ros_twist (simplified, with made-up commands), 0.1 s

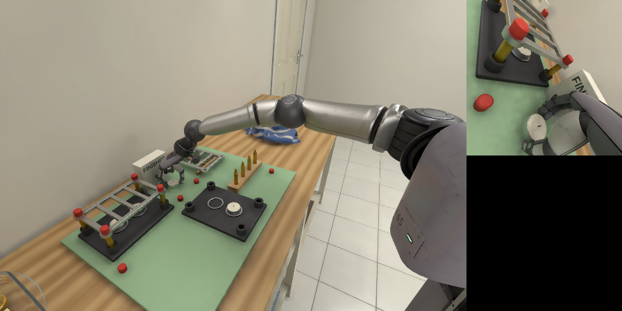R 691 -226 31, 0 0 -100, 93 37 0, 43, tips 13 12 104, 20 67 105, 5 67 106, -9 34 55. Base. Camera 329 312 497, 22 -83 -51, -97 -25 -2

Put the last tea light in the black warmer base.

twist: {linear: {x: 0.000, y: 0.000, z: 0.000}, angular: {x: 0.00, y: 0.00, z: 0.00}}
gripper: {position: 0.035}
thumb: {thumb_x: -0.009, thumb_y: 0.021, thumb_z: 0.000}
index: {index_x: 0.000, index_y: -0.029, index_z: 0.000}
middle: {middle_x: 0.000, middle_y: -0.039, middle_z: 0.001}
ring: {ring_x: 0.000, ring_y: 0.000, ring_z: 0.000}
cmd_vel: {linear: {x: 0.000, y: 0.000}, angular: {z: 0.00}}
